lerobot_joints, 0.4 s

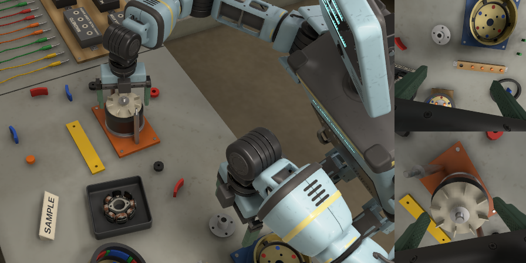R joints 129 55 -92 89 93 -93 -42, 564 -362 102, 1 -1 -100, -97 23 -1, 110. L joints 140 30 -85 100 -73 100 -107, 487 112 217, 1 -1 -100, 0 100 -1, 110. Torso joints 317. Base. Camera 810 479 1029, -32 -56 -76, -91 40 9
{"right_j1.pos": 129.0, "right_j2.pos": 55.3, "right_j3.pos": -91.8, "right_j4.pos": 89.5, "right_j5.pos": 92.9, "right_j6.pos": -93.1, "right_j7.pos": -42.3, "right_grip.pos": 100, "left_j1.pos": 140.0, "left_j2.pos": 29.8, "left_j3.pos": -84.9, "left_j4.pos": 100.3, "left_j5.pos": -73.1, "left_j6.pos": 100.0, "left_j7.pos": -107.3, "left_grip.pos": 100, "t1.pos": 316.7, "forward.pos": 0.0, "left.pos": 0.0, "turn_left.pos": 0.0}

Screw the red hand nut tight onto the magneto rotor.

{"right_j1.pos": 136.2, "right_j2.pos": 57.9, "right_j3.pos": -89.6, "right_j4.pos": 90.8, "right_j5.pos": 96.7, "right_j6.pos": -101.4, "right_j7.pos": -53.6, "right_grip.pos": 64, "left_j1.pos": 140.2, "left_j2.pos": 29.7, "left_j3.pos": -85.0, "left_j4.pos": 100.3, "left_j5.pos": -72.9, "left_j6.pos": 99.9, "left_j7.pos": -107.2, "left_grip.pos": 100, "t1.pos": 316.2, "forward.pos": 0.0, "left.pos": 0.0, "turn_left.pos": 0.0}
